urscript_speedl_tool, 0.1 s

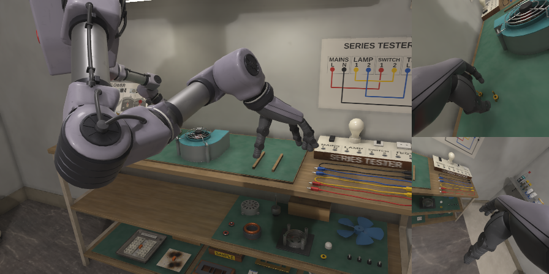R 145 333 703, 0 100 0, 94 0 34, 96, tips 15 -12 123, 26 105 124, 5 106 125, -16 106 122, -40 102 103. L -218 585 1609, 0 100 -1, -100 0 -7, 28, tips 15 -17 124, 23 -76 126, 5 -43 74, -11 -40 66, -27 -37 60. Base. Camera 667, -3 38 92, 100 8 0

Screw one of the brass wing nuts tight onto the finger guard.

speedl(in_tool([0.000, 0.000, 0.000, 0.00, 0.00, 0.00]), a=5) # right
rq_move(0) # right
set_thumb([0.000, 0.000, 0.000]) # right
set_index([0.000, 0.000, 0.000]) # right
set_middle([0.000, 0.000, 0.000]) # right
set_ring([0.000, 0.000, 0.000]) # right
set_little([0.000, 0.000, 0.000]) # right
speedl(in_tool([-0.005, 0.000, 0.010, 0.00, 0.00, 0.00]), a=5) # left
rq_move(182) # left
set_thumb([0.000, -0.037, 0.001]) # left
set_index([-0.001, 0.014, 0.000]) # left
set_middle([0.000, 0.000, 0.015]) # left
set_ring([0.000, 0.000, 0.000]) # left
set_little([0.000, 0.000, 0.000]) # left
set_base([0.000, 0.000, 0.00])
